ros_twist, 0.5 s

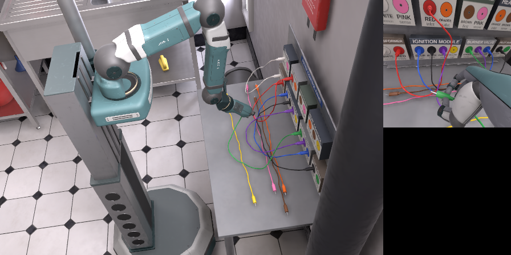R 487 111 123, 11 51 -85, 83 -51 -21, 1, tips 18 35 106, 20 57 108, 7 45 63. Camera 326 -975 1359, -4 64 -76, 99 -9 -13

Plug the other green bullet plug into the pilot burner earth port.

twist: {linear: {x: 0.097, y: -0.250, z: 0.017}, angular: {x: 0.14, y: 0.22, z: -0.76}}
gripper: {position: 0.000}
thumb: {thumb_x: 0.000, thumb_y: 0.000, thumb_z: 0.000}
index: {index_x: 0.000, index_y: 0.000, index_z: 0.000}
middle: {middle_x: 0.000, middle_y: 0.000, middle_z: 0.000}
